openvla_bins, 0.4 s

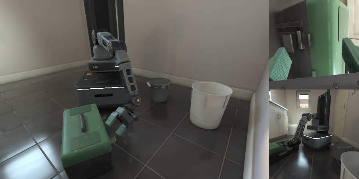R -107 203 712, -57 72 -41, -42 -68 -61, 94. Camera 637, -2 -91 -41

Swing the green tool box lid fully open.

95 111 166 146 168 141 220
